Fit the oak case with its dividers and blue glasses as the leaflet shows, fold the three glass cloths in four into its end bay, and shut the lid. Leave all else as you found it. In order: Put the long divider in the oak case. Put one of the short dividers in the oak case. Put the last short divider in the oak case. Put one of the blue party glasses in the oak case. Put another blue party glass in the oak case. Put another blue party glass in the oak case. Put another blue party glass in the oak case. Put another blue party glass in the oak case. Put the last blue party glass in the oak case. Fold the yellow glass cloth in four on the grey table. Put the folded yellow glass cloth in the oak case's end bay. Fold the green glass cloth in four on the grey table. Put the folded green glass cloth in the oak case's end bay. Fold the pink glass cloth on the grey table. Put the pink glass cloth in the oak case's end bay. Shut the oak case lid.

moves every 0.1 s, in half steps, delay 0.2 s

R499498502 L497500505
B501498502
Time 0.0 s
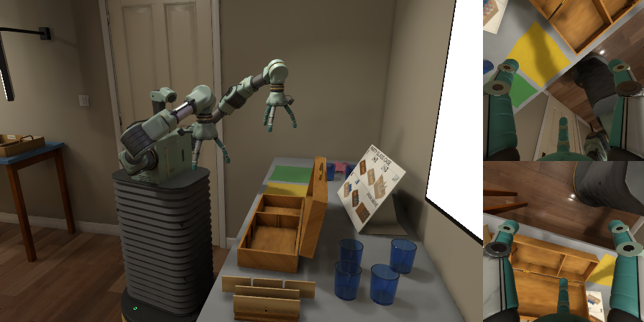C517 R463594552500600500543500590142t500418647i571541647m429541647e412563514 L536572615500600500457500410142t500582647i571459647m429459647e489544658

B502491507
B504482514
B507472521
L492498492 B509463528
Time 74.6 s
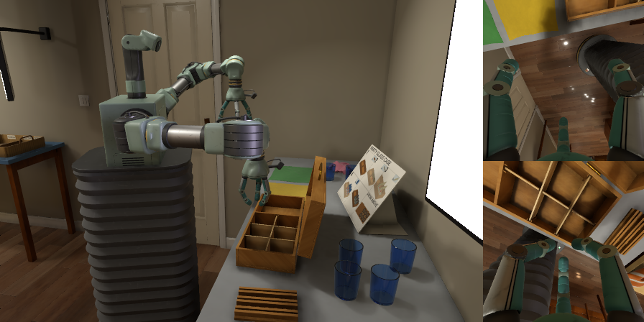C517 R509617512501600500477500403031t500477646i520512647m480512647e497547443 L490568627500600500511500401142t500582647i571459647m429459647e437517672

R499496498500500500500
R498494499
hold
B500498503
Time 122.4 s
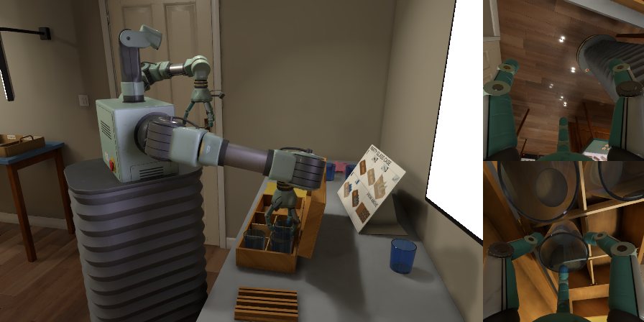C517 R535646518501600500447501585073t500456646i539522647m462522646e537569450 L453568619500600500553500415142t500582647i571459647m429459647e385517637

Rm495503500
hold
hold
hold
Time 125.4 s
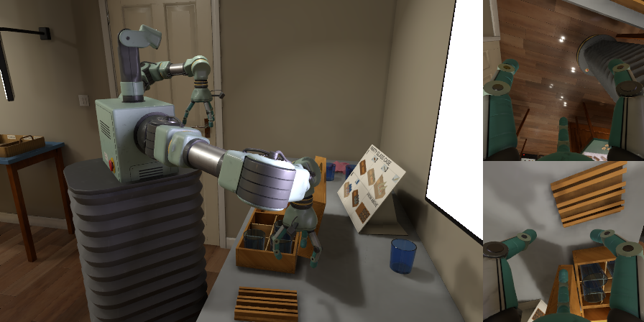C517 R538632452499600500440499580094t500445646i547527647m453527647e508555391 L453567619500600500553500415142t500582647i571459647m429459647e385517637

R618498500499488498500
R622498505499488498500e559502562
R621498507499488498500
R623498507499488498500
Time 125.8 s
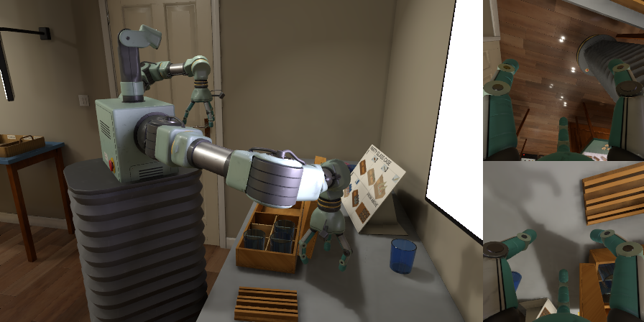C517 R559632449499600500435499576094t500445646i547527647m453527647e514555398 L453568619500600500553500415142t500582647i571459647m429459647e385517637

R621496507499490498500
R619498508499490498500
R610498508499490498500
R597498506499490498500
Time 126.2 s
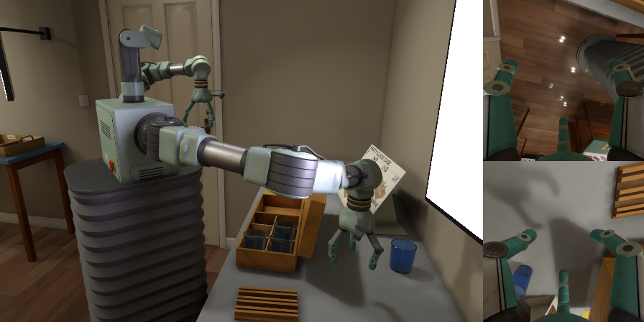C517 R576633450499600500431499572094t500445646i547527647m453527647e521555406 L453567619500600500553500415142t500582647i571459647m429459647e385517637

R574498506
R551496502499496498500
R527496501
hold
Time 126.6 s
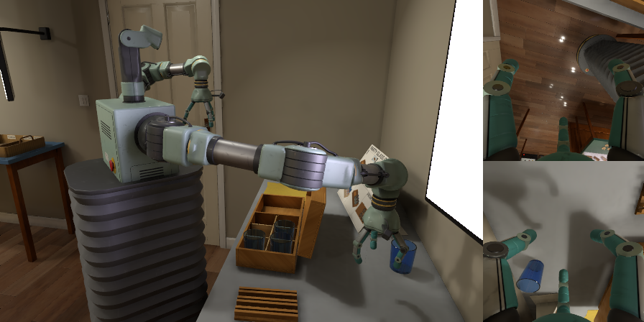C517 R592633451499600500427499568094t500445646i547527647m453527647e530557421 L453568619500600500553500415142t500582647i571459647m429459647e385517637

R502496499
hold
hold
hold
hold
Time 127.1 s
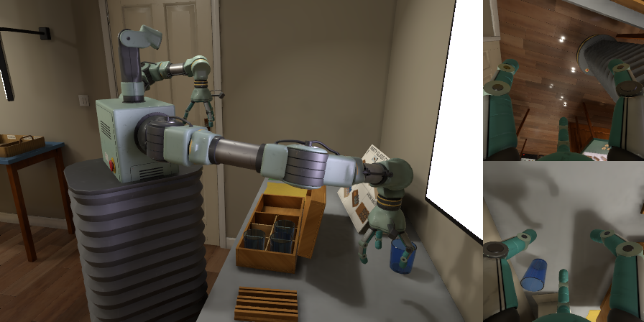C517 R594633451500600500427500568094t500445646i547527647m453527647e531557423 L453567619500600500553500415142t500582647i571459647m429459647e385517637

hold
R496496501
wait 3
R495496497 B500500501
R493496491 B500500503
R492496486500502500500 B501499505
R490496480 B501499506
R489498476500504500500 B501499508
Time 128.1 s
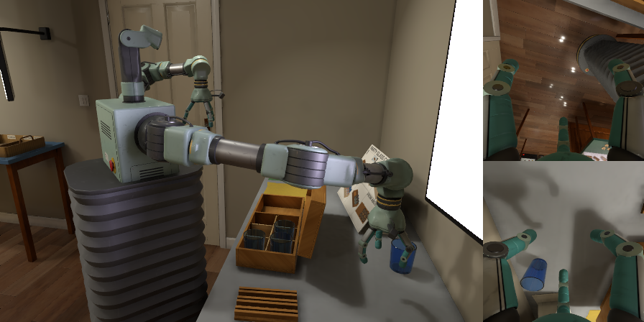C517 R594633452500600500427500568094t500445646i547527647m453527647e531557423 L453567619500600500553500416142t500582647i571459647m429459647e384517636

R486498471500504500500 B501500509
R482496466500506500500 B502499511
R480496460500506500500 B502499512
R480496458500506500500 B502499514
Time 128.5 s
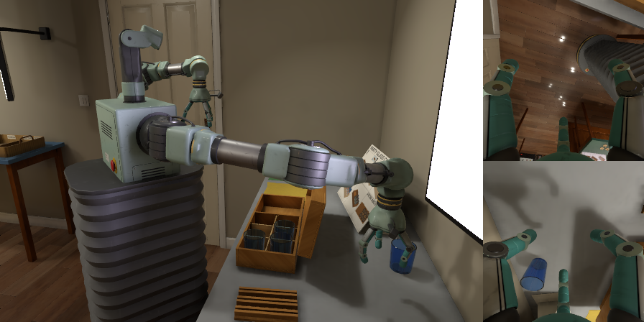C517 R595633452500600500427500568094t500445646i547527647m453527647e532557423 L451567620500600500555500417142t500582647i571459647m429459647e382517636

R480498450500508500500 B502499515
R475496447500508500500 B502499517
R474496443500510500500 B502499518
R472496439500510500500 B503498519
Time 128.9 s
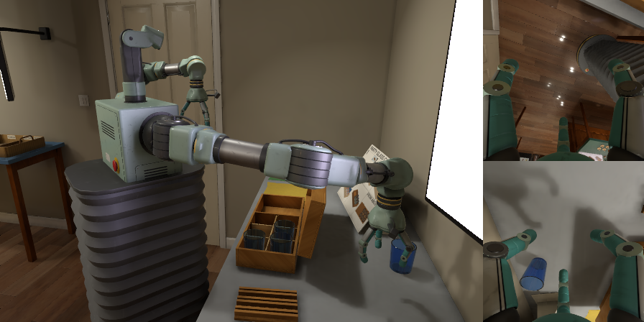C517 R595633452500600500426500568094t500445646i547527647m453527647e533557421 L447567621500600500558500419142t500582647i571459647m429459647e378517635

R471496435500510500500 B503498520
R470498432500510500500 B503498521
R469498428500510500500 B503499522
R466496424500512500500 B503498523
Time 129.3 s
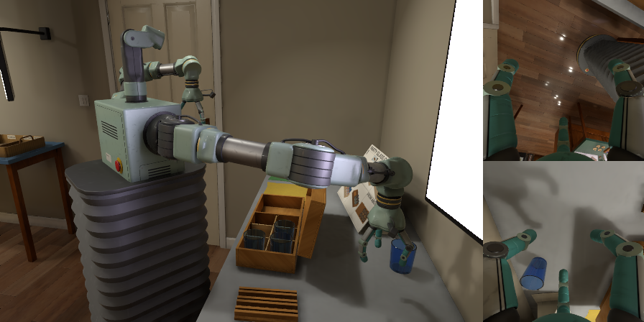C517 R595633453500600500426500568094t500445646i547527647m453527647e534556420 L442567623500600500562500422142t500582647i571459647m429459647e372517633

R464496423500512500500 B503498524
R463496421500514500500 B503498525
R464498417500514500500 B504498525
R464498417500514500500 B504498525
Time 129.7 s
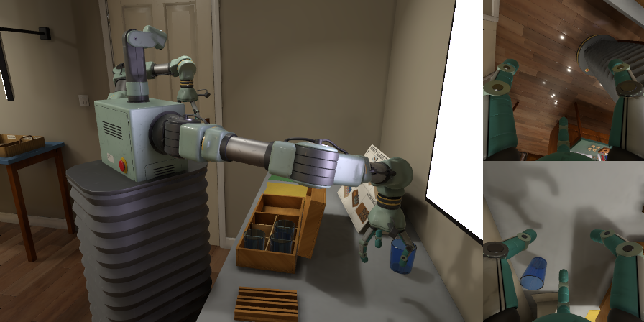C517 R595633453500600500426500567094t500445646i547527647m453527647e535555419 L436568625500600500567500426142t500582647i571459647m429459647e365517630

R463498415500514500500 B504498526
R463496413500512500500 B503498527
R460494411500512500500 B503498527
R460494411500514500500 B504498526
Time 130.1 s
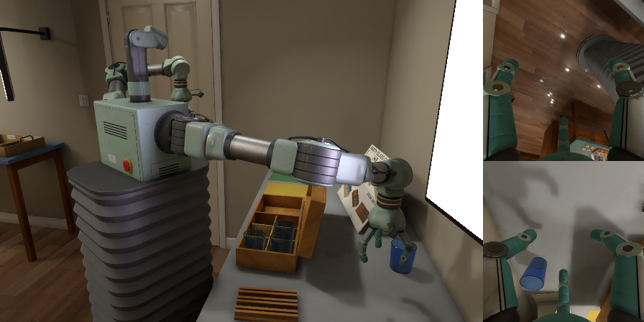C517 R595633453500600500426500568094t500445646i547527647m453527647e536554418 L428567627500600500572500431142t500582647i571459647m429459647e358517627

R460496411500514500500 B504498527
R461498413500514500500 B504498527
R463498415500514500500e456492446 B503498527
R463496413500514500500e453494445 B504498526
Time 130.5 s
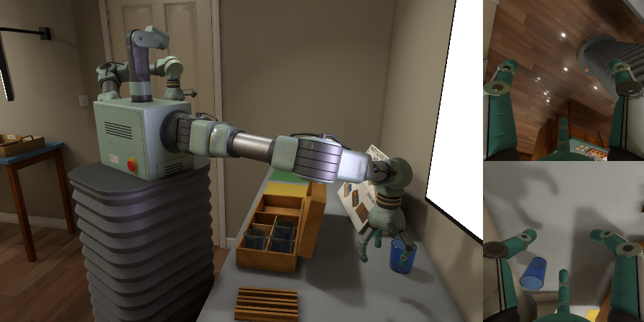C517 R595633453500600500426500567094t500445646i547527647m453527647e537552418 L419567628500600500578500437142t500582647i571459647m429459647e348517622

R461496413500514500500e454498447 B503498526
R462496415500512500500 B504498525
R462498417500512500500 B503498524
R465498421500512500500 B503498524
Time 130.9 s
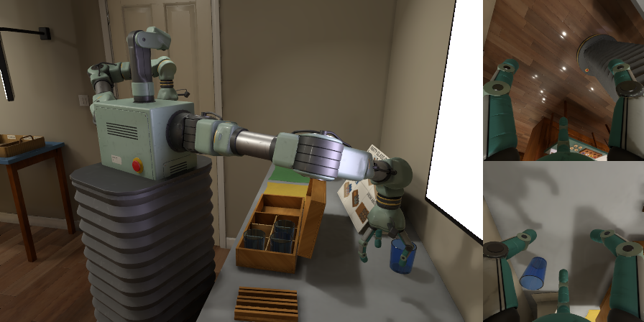C517 R595633453500600500426500568094t500445646i547527647m453527647e537551418 L412567628500600500582500443142t500582647i571459647m429459647e341517617

R466498422500512500500 B503498523
R466496424500512500500 B504498523
R469496428500512500500e462496463 B503498522
R470496432500512500500e461496463 B503498521
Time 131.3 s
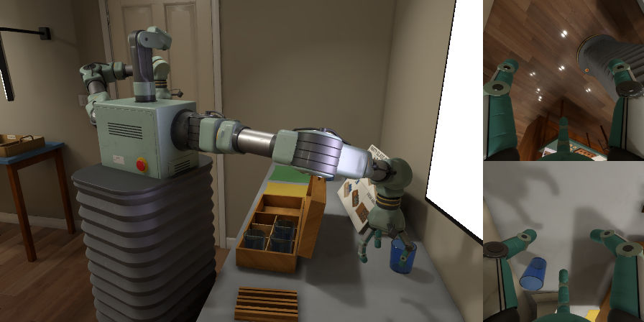C517 R594633453500600500426500568094t500445646i547527647m453527647e537549419 L405567628500600500586500448142t500582647i571459647m429459647e337517613

R471496433500510500500e463502465 B502499519
R471496435500510500500 B503499518
R474496443500508500500 B502499517
R477496446500508500500 B502498516
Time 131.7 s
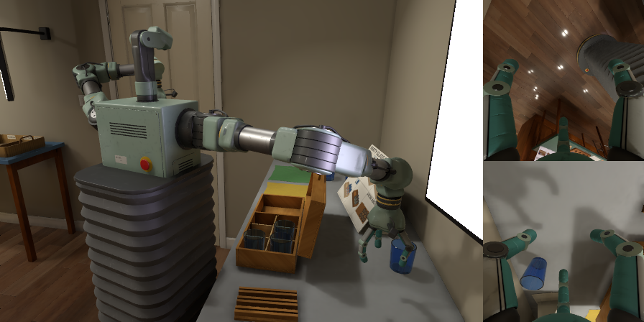C517 R594633452500600500427500568094t500445646i547527647m453527647e537548420 L399567628500600500588500453142t500582647i571459647m429459647e332517609

R480498452500508500500 B502499514
R481498454 B502499513
R482498459500506500500 B502499511
R482496466500506500500 B501499510
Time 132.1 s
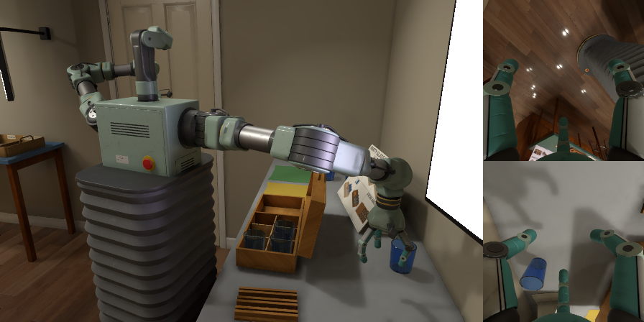C517 R594633452500600500427500568094t500445646i547527647m453527647e536548421 L395568627500600500590500457142t500582647i571459647m429459647e328517605

R485496469 B501499508
R489496474500504500500 B501500507
R490496478 B501500505
R494498485500502500500 B500500504
